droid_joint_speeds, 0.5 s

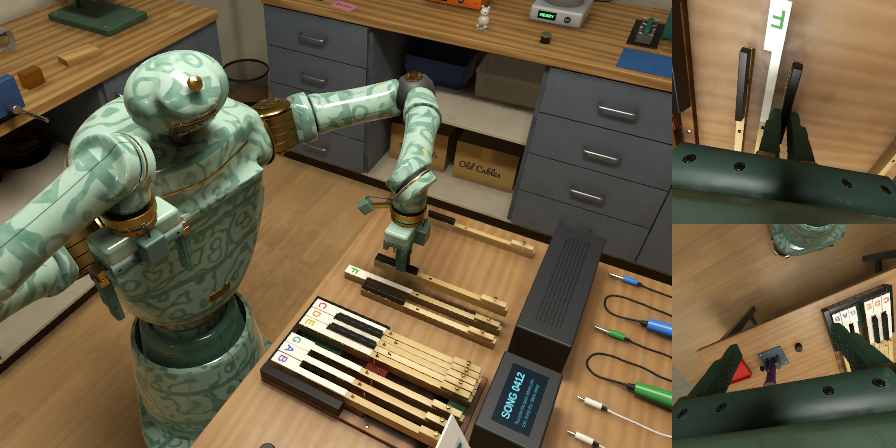R joints 142 54 -75 122 -104 147 -158, 345 -224 1106, 0 0 -100, 0 100 0, 110. L joints 120 57 -103 120 128 -102 105, 471 245 870, 1 -1 -100, -18 98 -1, 9. Torso joints 182. Base. Camera 903 -477 1707, -49 57 -66, 77 64 -1

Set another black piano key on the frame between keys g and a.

[0.00, 0.00, 0.00, 0.00, 0.00, 0.00, 0.00, 0.00, 0.26, -0.61, 0.06, -0.08, 0.32, 0.04, 0.47, 1.00, 0.000, 0.000, 0.000, 0.000]
